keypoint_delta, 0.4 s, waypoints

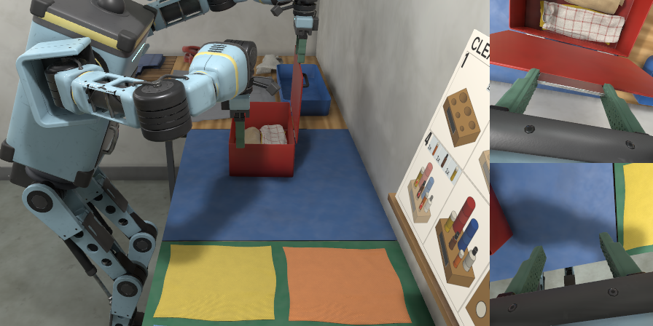R -12 537 1109, 1 100 -2, 1 -2 -100, 70. L 168 430 1463, -3 100 0, 3 0 100, 80. Base. Camera 769, 0 48 87, 100 0 0

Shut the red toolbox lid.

R500500500 L495500500497500481499500520 B500500500
